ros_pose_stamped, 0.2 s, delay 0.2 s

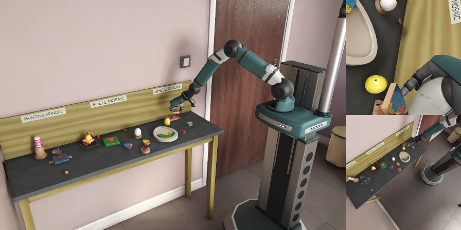R 329 -607 121, -26 -43 -87, 85 -52 0, 22, tips 15 21 125, 15 72 126, 6 44 64. Base. Camera 1323 921 924, -49 -77 -42, -84 54 0
pose: {position: {x: 0.3287, y: -0.6067, z: 0.1213}, orientation: {x: 0.842, y: 0.472, z: -0.227, w: 0.126}}
gripper: {position: 0.0223}
thumb: {thumb_x: 0.0150, thumb_y: 0.0209, thumb_z: 0.1248}
index: {index_x: 0.0146, index_y: 0.0722, index_z: 0.1256}
middle: {middle_x: 0.0064, middle_y: 0.0443, middle_z: 0.0642}
base: {forward: 0.0000, left: 0.0000, turn_left: 0.000}

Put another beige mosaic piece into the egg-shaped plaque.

pose: {position: {x: 0.3900, y: -0.5875, z: 0.1212}, orientation: {x: 0.820, y: 0.510, z: -0.220, w: 0.137}}
gripper: {position: 0.0072}
thumb: {thumb_x: 0.0153, thumb_y: 0.0284, thumb_z: 0.1238}
index: {index_x: 0.0154, index_y: 0.0647, index_z: 0.1245}
middle: {middle_x: 0.0064, middle_y: 0.0443, middle_z: 0.0641}
base: {forward: -0.0005, left: 0.0000, turn_left: 0.000}
